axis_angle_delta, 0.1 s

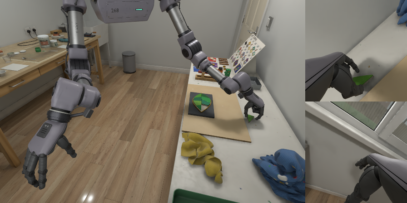R 575 -423 173, 14 -1 -99, 61 -79 10, 96, tips 15 -12 123, 26 105 124, 5 106 125, -16 106 122, -40 102 103. L 549 525 23, 2 2 -100, -75 -66 -3, 21, tips 15 -22 124, 23 -72 126, 5 -44 74, -11 -40 66, -27 -38 59. Base. Camera 988 -334 620, -74 39 -55, 46 89 2

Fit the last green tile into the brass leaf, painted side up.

right position: 0.0 0.0 0.0
left position: -0.1 0.0 0.1; rotation: 0.94 -0.32 0.08 0.1; gripper: 2.2; thumb: 0.0 0.0 0.1; index: 0.0 0.0 0.0; middle: 0.0 0.0 -0.1; ring: 0.0 0.0 0.0; little: 0.0 0.0 0.0
base: 0.0 0.0 0.0
